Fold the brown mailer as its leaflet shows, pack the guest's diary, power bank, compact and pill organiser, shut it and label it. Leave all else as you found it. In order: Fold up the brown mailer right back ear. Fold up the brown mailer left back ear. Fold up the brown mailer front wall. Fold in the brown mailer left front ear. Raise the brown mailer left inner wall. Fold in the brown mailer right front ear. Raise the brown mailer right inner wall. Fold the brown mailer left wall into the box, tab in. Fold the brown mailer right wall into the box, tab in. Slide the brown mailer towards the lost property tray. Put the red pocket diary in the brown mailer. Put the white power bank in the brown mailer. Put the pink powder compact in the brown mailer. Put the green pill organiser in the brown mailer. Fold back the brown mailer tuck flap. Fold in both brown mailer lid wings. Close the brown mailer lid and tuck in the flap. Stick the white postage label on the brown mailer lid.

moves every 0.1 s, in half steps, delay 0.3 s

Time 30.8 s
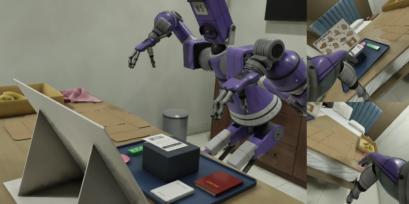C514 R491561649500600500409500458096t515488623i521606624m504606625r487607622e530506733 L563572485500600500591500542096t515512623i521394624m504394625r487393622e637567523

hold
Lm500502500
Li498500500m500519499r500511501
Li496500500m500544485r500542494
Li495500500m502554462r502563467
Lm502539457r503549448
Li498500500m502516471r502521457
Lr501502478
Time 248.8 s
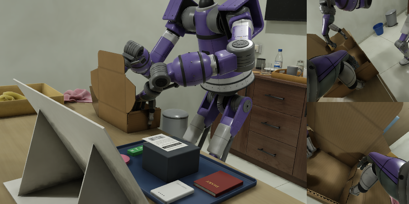C514 R462587589501600500417500444071t515505625i521591625m504591625r487591621e499569670 L498600549499600500556500417042t515482625i521425625m504425625r487424622e579532531

Rt500499500i500499500 Lt500498499
Rt500502500
hold
Ri500498500
Ri500498501 Lt500497500
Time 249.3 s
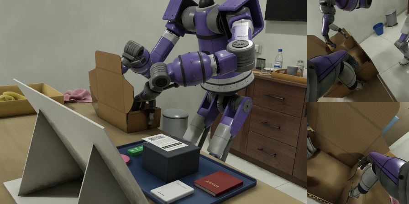C514 R462587589500600499417500444077t515501624i521593625m504592625r487592621e499569670 L498600549499600500556500417042t515482624i521425625m504425625r487424622e579532531

hold
Ri500497501
Lt500497500
Li499501501
Ri501497500 L499500498t500499500i500500501m500503500r500503500
L502500495503494501500t500500501i500499500m500505500r500505500
L505502491504490503500m500505500r500505500
Ri500497500 L507504488504492503500t500491499i500507499m500502499r500505500
L507504488504496503500t500492498
L507502490t500492498i500507499m500502499r500502500
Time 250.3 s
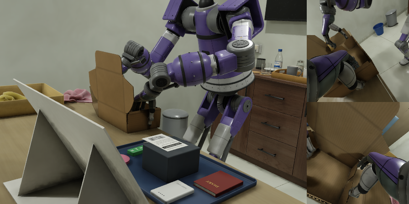C514 R462587589500600499417500444075t515502624i521592625m504592625r487592621e499569670 L498600549499600501557501418042t515482624i521424626m504426626r487427622e579532531

L505502491i500505500m500502500
Rt500501501 L505502491503500501500t500497500i500505499m500502500r500502499
L506502493504500503500t501496500i500505499m500503500
Ri499497501 L506498493507500506500t501494500i500506499m500503500
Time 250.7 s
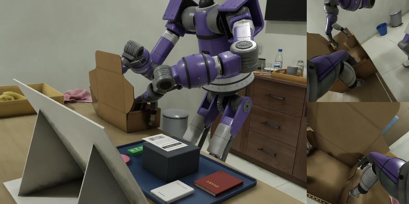C514 R462587589500600499417500444075t515502624i522592625m504592625r487592621e499569670 L499601547497600503560504420030t515474623i521430625m504428625r487431622e582533530

L504496494511500508500t501494499i500507499m500504500
L504496494513500509500t500494498i500508498m500504499
Ri500497500m500499500 L503496496513500509500t500493498i500508498m500505499
Ri500498500 L503496496513500509500t500494498i500508498
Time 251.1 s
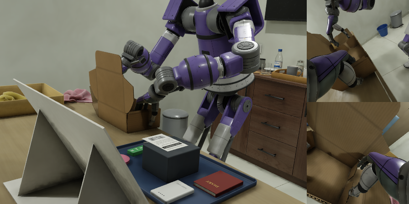C514 R462587589501600500417500444075t515502625i521592625m504592625r487592621e498569670 L500601546495600506560507420022t516469623i521433625m505432625r487432621e583533530

L501496497513500509500t500494499m500503500r500501500
L501496497511500508500t500493498i499508498m500503499
L499496498510500507500t501492498i499509498m500504499
Lt501491497i499510498m500504499r500501500
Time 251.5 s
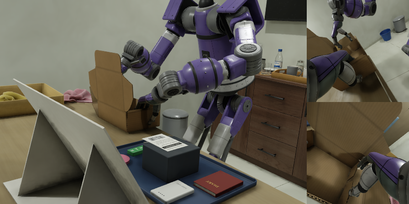C514 R462587589500600500417500444074t515502625i521592625m504591625r487592621e499569670 L500600545488598515559519422011t516463621i521438624m505436624r487432621e586535531

L500500500t501490497i500510497m500505499
Lt501488496i500511497m500505499r500501500
Lt501486495i499512496m500505498r500502500
Lt502485494i499512495m500506498
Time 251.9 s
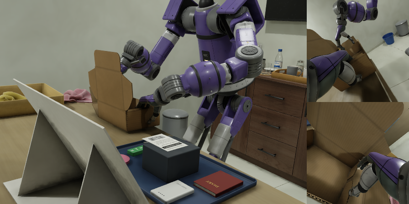C514 R462587589500600500417500444074t515502625i520592625m504591625r487592621e499569670 L500599545484596521558526423007t516461621i521440625m504438624r487433621e586537532

Lt502484493i499513495m500506498r500502500
Lt502483493i500513495r500502500
Lt502482492i500514495m500506498
L498500501498500501500t502480491i499515494m500507497r500502500
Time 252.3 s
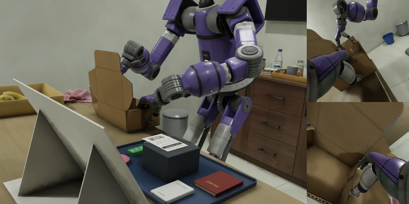C514 R462587589500600500417500444074t515502625i520592625m504591625r487592621e499569670 L500599545484597521558526423005t516460622i521441625m504440624r487435621e587537532

L498502501490500493500
L499506503480502485500t503478490i499516494m500507497r500502500
L497508504472500478500t503477489i499517493m501508496r500503499e479470488
L495510504471500476500t503476489i499518493
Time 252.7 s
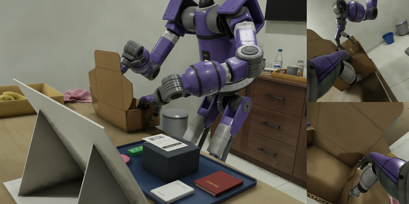C514 R462587589500600500417500444074t515502625i520592625m504591625r487592621e499569670 L500599545484597519558525423004t516460622i521442625m504441625r487438621e587537532

L497508504476500482500t503474488m500508497r501503499
L498506501481500487500t504472486i500518492m500508497r501501500
L500506500488500493500t504471485i499518492r500501500
L500508500493500494500t504470484i498519492
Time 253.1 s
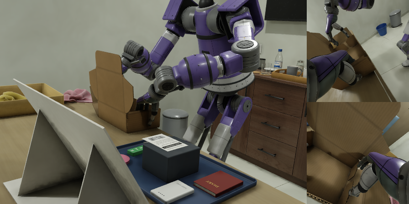C514 R462587589500600500417500444074t515502625i521592625m504591625r487592621e498569670 L500601545499600501560501420004t516461622i520443625m505442624r487440620e583532530

Lt504469483m500508497r500502500
Lt505468482i501520491
Lt506466481
Li503521491m501509497r500503499
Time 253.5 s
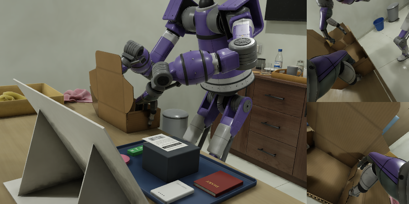C514 R462587589500600500417500444074t515502625i521592625m504591625r487592621e498569670 L500601546504600493560492420003t515461623i517443624m504442624r488441620e580530530

Lt506465480i501522490
Lt506464478
Lt504471485i501517492m500507497
L501504497502500499500t500490496i498506497m500502499r500501500
L502502499503500501500t499500500i498500500m500499500r500499500
L499500498506500504500t499501500i498499500m500499500r500498500
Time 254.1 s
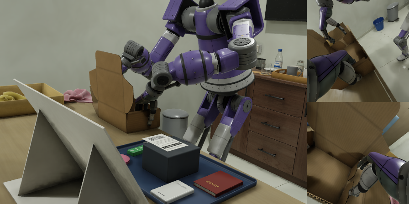C514 R462587589501600500417500444074t515502625i521592625m504591625r487592621e498569670 L500601546504600493560492420003t516461623i521443625m504443624r488442620e580530530

L499498498507500506500t500501500i499498500m500498500r500498500
L499496498507498506500t500501500i499498500m500498500r500497500
L499490498507498506500t500506500i500495500m500495500r500494500
L499474498506500504500t500507500i501494500m500494500
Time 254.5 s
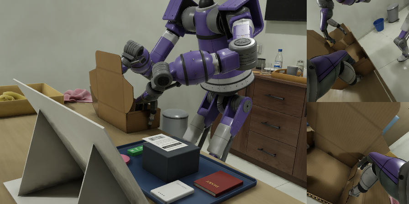C514 R462587589500600500417500444074t515502625i521592625m504591625r487592621e498569670 L500601546503600495560494420007t515464623i519442625m504441624r488441621e581531530

L499462498t500506501i502495500m500494500r500496501
L499470498t500503501i503497500r500499501
Li503499500
hold
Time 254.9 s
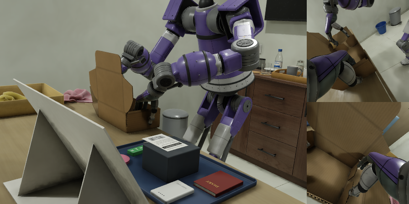C514 R462587589500600500417500444074t515502625i521592625m504591625r487592621e498569670 L500598546499600500560501420019t515469623i518435625m504435625r488435621e582531529

Li502501500m500501500
Li501502500
Lm500502501
Li499503500
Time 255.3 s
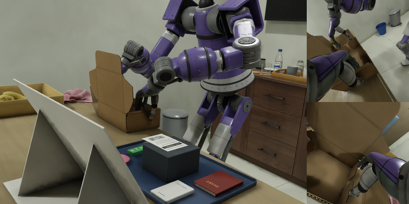C514 R462587589500600500417500444074t515502625i521592625m504591625r487592621e498569670 L500594546499600500560501420026t515472624i522431625m504431625r487433622e583529529

Lm500503500
Li499503499
Li499503499m500503499
hold
Li500503500
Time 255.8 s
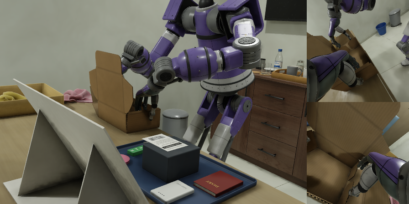C514 R462587589500600500417500444074t515502625i521592625m504591625r487592621e498569670 L500594546499600500560501420025t515472624i522432626m504432626r488433622e583529529

L499502498i500503500
L501512497m500503499
L502524499503500501500
L502530499504500503500
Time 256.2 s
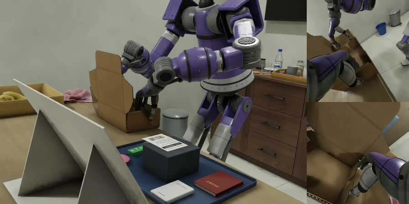C514 R462587589500600500417500444074t515502625i521592625m504591625r487592621e498569670 L500594546499600500560501420024t515472624i521433625m504433626r488433622e583529529

L502528499504500505500t500497500r500504500
L501518497506500504500t500495500m500499500r500505500
L501508497507500506500r500505500
L501502497511500508500t500495500i499500500r500500499
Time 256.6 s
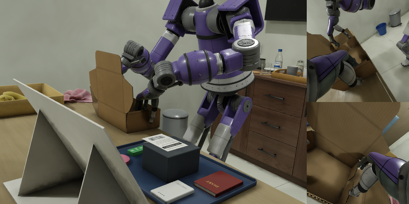C514 R462587589500600500417500444074t515502625i521592625m504591625r487592621e498569670 L500598546498600502560503420022t515472624i521435626m504435625r488434622e583531530

L503500496514500511500t500496500i500499500
L503498496516500510500t500496500r500499500e510506502
L500496496516500510500t500495500
L500496496514500511500t501492497i500506498m500502499r500502499
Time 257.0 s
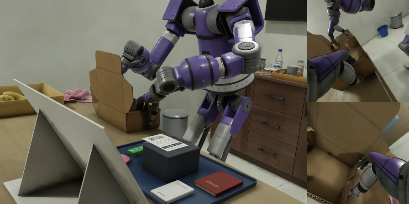C514 R462587589500600500417500444074t515502625i521592625m504591625r487592621e498569670 L500600546494600507560510420017t515467624i521436625m504434625r487437622e584534530

L501498497511500510500t503477490i499515495m500507498r501506498
L500498500507498506500t505464480i499523491m501511496r501508497
Lt505464478i499522491m501510496
Lt505466480r500506498
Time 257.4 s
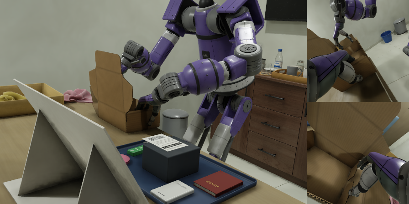C514 R462587589500600500417500444074t515502625i520592625m504591625r487592621e499569670 L500600545486597518558523422014t515463625i521435625m504434625r487434622e586536531

hold
Lm500508496
hold
Lr501507498
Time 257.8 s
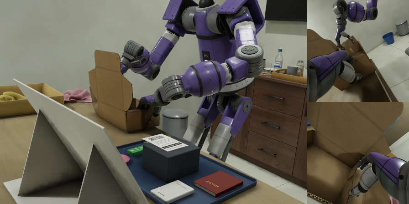C514 R462587589500600500417500444074t515502625i520592625m504591625r487592621e498569670 L500599545484597521558526423004t516458622i522440624m505439624r488438621e587536531

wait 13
Lt505468481m500509496r500508497
hold
hold
L497502504489500492500
L495506504479500483500
L495506504473500480500
L495508504474500481500
L495508503474498481500
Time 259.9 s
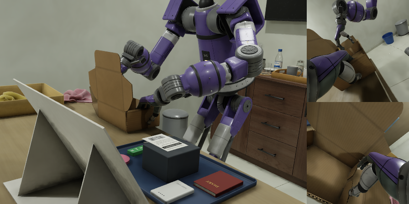C514 R462587589500600500417500444074t515502625i520592625m504591625r487592621e498569670 L500600545486597518558523422003t516458622i522440624m504439623r487438621e586536531

L495512504476498482500
L496514502479500483500t504466480i498518493m500506498r501504499
L498516501482500486500e476488500
hold
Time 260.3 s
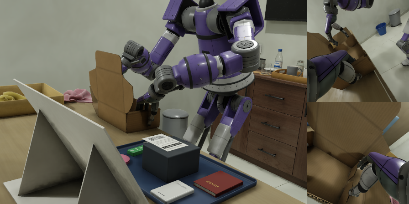C514 R462587589500600500417500444074t515503625i521592625m504591625r487592621e498569670 L500601545499600500560500420003t516459623i522441624m504440622r487440620e582532530

hold
L500516496t505464479i500516494
hold
hold
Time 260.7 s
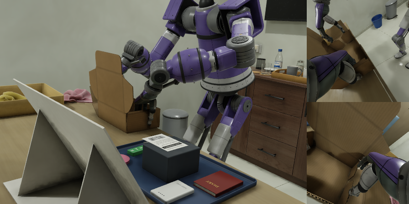C514 R462587589501600500417500444074t515503625i521592625m504591625r487592621e499569670 L500601546507599488559486421003t516460623i520442623m504442622r488442620e578529530

Lt504469483i500514494m501503499r500501500
Lt503474487i500511496m501501500r500500501
Lt502478490i501508497m500500501
Lt502481492i501506498m500499501
L501516497t501483493
L501518497t501485494i499505499
L501518497t501486494
L501518497t500487495i499505499
Lt500488496
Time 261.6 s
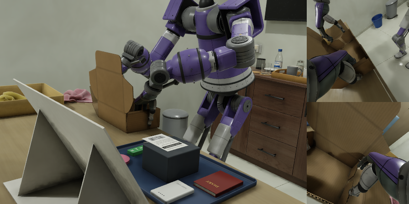C514 R462587589501600500417500444074t515503625i521592625m504591625r487592621e499569670 L500601546508599488559486421005t516460623i521441623m504440623r488440621e578529530

Li500505499
L502516499t500488496
Lt500489496
hold
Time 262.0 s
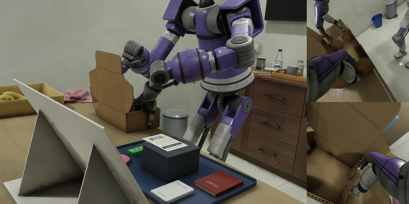C514 R462587589501600500417500444074t515503625i521592625m504591625r487592621e499569670 L500602545508599488559486421005t516460623i520441624m504440623r488440621e578529530

hold
Rt500504500i500495500m500499500 Lt501479491i500510496m500503499r500503499
Rt501510500i500492500m500497499 Lt504466481i499518492m500507497r500505498
Rt501514500i500490501m500496500 Lt504464479i499519491m500508497
R500502500t501511500i500493501m500498500 Lm500508497
R504478500t500501501i500500501m500504501r500504501 Lt505464479i500519492
R514454498500498500500t499484500i500510500m500513500r500508501
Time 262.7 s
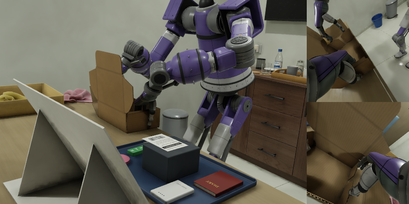C514 R462587589501600500417500444071t515504625i521591625m504590625r487592621e499569670 L500602545508599488559486421004t516460623i521441624m504440623r488441621e578529530

R548456489495492504500t499476498i500515499m500517500r500512500
R583482483493488508500t500480497i501515498m500513500r500510499e511508506
R603502480492484511500e512512516
R604508482492484511500i500504499e520514510
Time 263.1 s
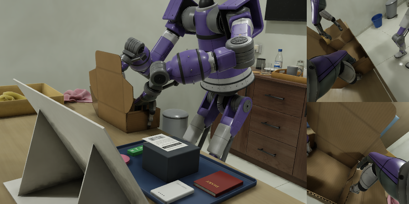C514 R464582589501600500417500444069t515507626i521590626m504593626r487597622e498568669 L500602545507599488559486421003t517460623i522442624m504441623r488441620e578529530

R607508479492484511500e534518502
R607506479491484509500
R607508479491484509500
R600510478493486508500
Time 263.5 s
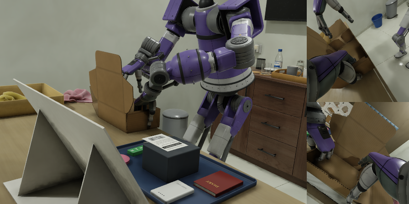C514 R482580586494600494424491436096t515488623i521606624m504606626r487606621e501570670 L500602545507599488559486421003t517460623i523442624m504441623r488441620e578529530

R584510467494488507500
R566512456495492504500
R543514449e521498459 Li497520491r501505498
R526514448500498500500
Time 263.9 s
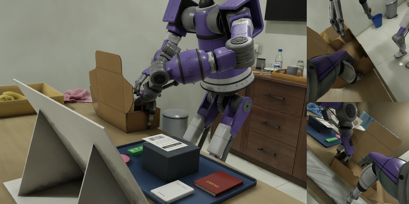C514 R504581581488598487432482429096t515488623i521606624m504606626r487606621e510574670 L500602545507599488559486421003t517460623i523442624m504441623r488441620e578529530

R518512448
R514510454 Li503518492m501508496
R509508472 L501512497499498498500
R503504488
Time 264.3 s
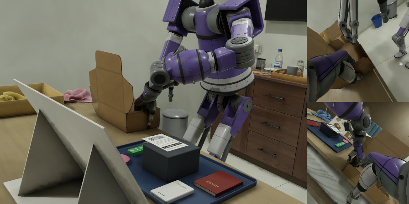C514 R514584571486598484435479427096t515488623i521606624m504606626r487606621e515575662 L500602546508599488559486421003t515460623i517442623m504441623r488441620e578529530

Lt504465479i498520491
hold
hold
Li504518493
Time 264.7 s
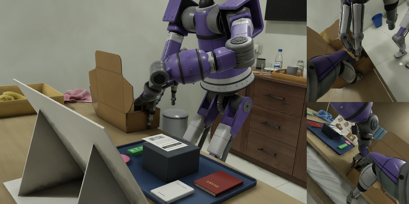C514 R516585565486598485435479427096t515488623i521606624m504606626r487606621e518574657 L500602545508599488560485421003t517460623i522442624m505441623r489441620e578529530

hold
hold
Lt504465480i498520491
hold
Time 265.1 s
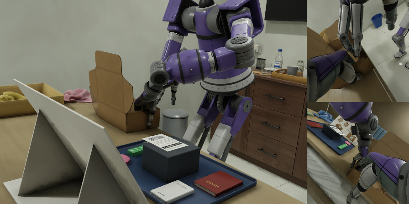C514 R516585565486598484435479427096t515488623i521606624m504606626r487606621e518574657 L500602546508599488559485421003t515459623i518442624m504441622r488441620e578529530

hold
R497510499
R497518499
R497520499
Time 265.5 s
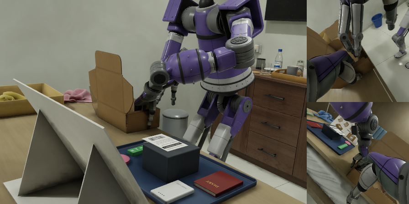C514 R516585565486598484435479427096t515488623i521606624m504606626r487606621e518574657 L500602546508599488559485421003t515459623i516442623m504441622r488441620e578529530

R499516498
R499516498
R499516498
R499516498
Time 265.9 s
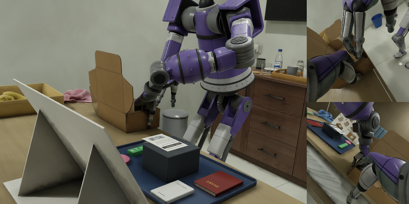C514 R516588565486598484435479427096t515488623i521606624m504606626r487606621e518574658 L500602546508599488559485421003t515459623i517442624m504441622r488441620e578529530

R499516498
R499514498i502498501
R497512499504498498500
Ri503496502
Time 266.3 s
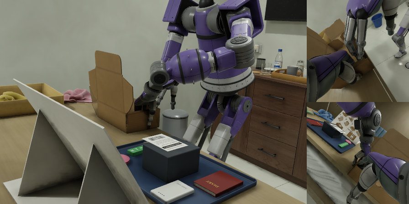C514 R516590565486598483435478427096t515488623i519607623m504606626r487606621e518575659 L500602546508599488559485421003t515459623i517442624m504441622r488441620e578529530

hold
Ri503495502
Ri503494502
hold
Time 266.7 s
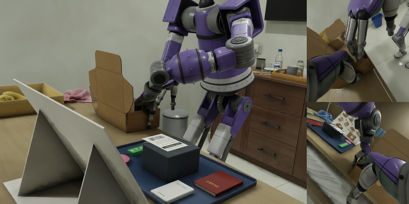C514 R516590565485597482436477427096t515487623i520609623m504606626r487606621e518575660 L500602546508599488559485421003t515459623i517442624m504441622r488441620e578529530

Ri503493502
Ri503493503
Ri503492503
hold
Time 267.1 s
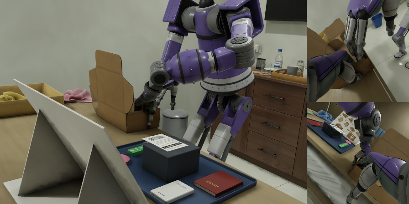C514 R516590565485597482436477427096t515487623i521608623m504606626r487606621e518575660 L500602546508599488559485421003t515460623i517442624m504441622r488441620e578529530

Ri502491503
R501512497
R501516497i502490503
R504522498
R504524498i502490503
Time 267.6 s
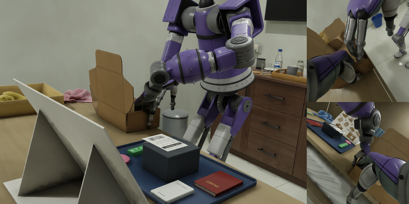C514 R516590565485597482436476427096t515487623i521608623m504606626r487606621e518575660 L500602545508599488559485421003t515460623i517442624m504441622r488441620e578529530

R502526499i502488504
R500526500
R500524500i502485504
Ri502484505
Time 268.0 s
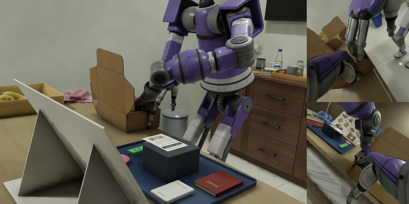C514 R517591564484597481436475428096t515487623i521610623m504606626r487606621e519575660 L500602545508599487560485421004t515460623i517442623m504441622r488441620e578529530

Ri501483505
Ri501482505
Ri501481505
Ri502480505
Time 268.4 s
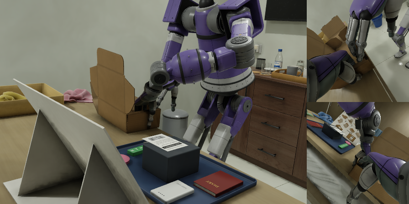C514 R517591564484597480436474428096t515487623i521610622m504606626r487606621e519575661 L500602545508599488560485421004t515460623i517442623m504441622r488441620e578529530

Ri502481505
hold
Ri502482505
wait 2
R499522503 L500500500505500502500t505470485i503517493m500506497r500504499
R497520504 L500488500510500507500t505474488i504515494m500505498r500503499
R497518504 L499478498512500507500t504477490i503513495m500504498
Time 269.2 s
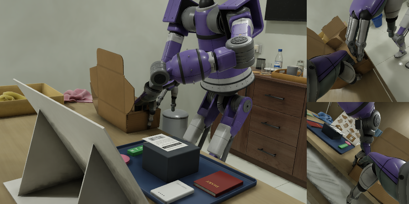C514 R517591564484597480436474428096t515488623i521610622m504606626r487606621e519575660 L500602545508599487560485421004t515460623i517442623m504441622r488441620e578529530

R498518505 L500468500512500507500t503479491i501510496
L500460500513500509500t502480491i499507497m500503498
R495524504 L500458500513500509500t503481492i499506498m500503499r500503499
Ri498485503 L500452500t504482493
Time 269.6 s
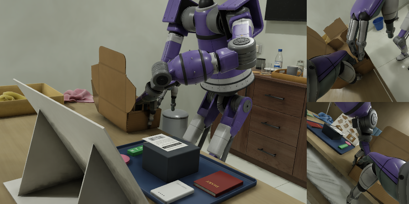C514 R517590564484597479436474427096t515488623i524607624m504606626r487606621e518575661 L500601545504600493560492420005t516461624i522442624m504441623r488441620e580530529

L499458503504500503500t505483493m500503499
R496520502i498485504 L496478502t504482493i500508497m500504498
R498512501e494494487 L498502501
R497504499i500485504 L497506499i499507498m500504499
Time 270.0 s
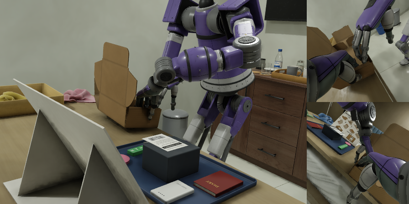C514 R516590565484596479436474427096t515488623i522607624m504606626r487606621e518575661 L500593545500600500560500420005t515461624i521441624m504440623r488440621e583529529

R500498500
R501498502 L500504500t503483494i499507498
hold
R501510502 L501504502
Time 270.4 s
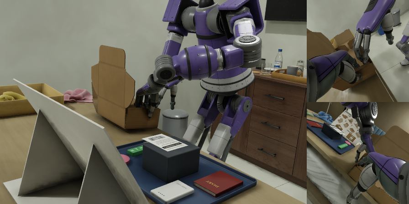C514 R516589565484597482436476427096t515487623i521604625m504606626r487606621e517575660 L500593545499600500560500420005t516461624i521442624m504441623r488441621e583528528

R501518502 L501506502
R501524502 L501508502
R500530504i501492502 L501508502
R500532504i501490502 L501508502
